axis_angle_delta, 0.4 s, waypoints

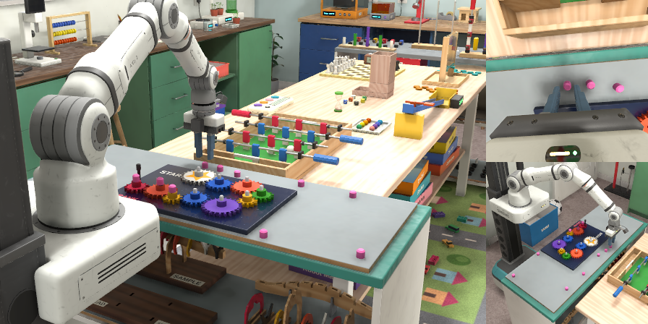R 726 157 54, 0 0 -100, 0 -100 0, 27. Base. Camera -703 -770 637, 82 46 -34, 49 -87 0

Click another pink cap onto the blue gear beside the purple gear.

position: -0.1 -0.1 -2.5; rotation: 0.40 0.85 -0.34 0.1
base: 0.0 0.0 0.0
